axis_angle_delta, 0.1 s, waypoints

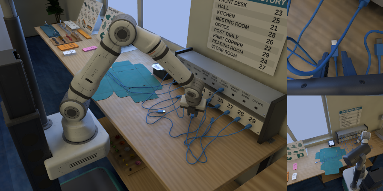R 559 -220 32, 33 26 -91, 61 -79 -1, 25. Base. Camera -147 -878 745, 45 71 -55, 84 -54 0

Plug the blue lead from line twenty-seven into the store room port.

position: 0.3 0.2 -0.8; rotation: -0.38 -0.58 -0.72 0.1
base: 0.0 0.0 0.0
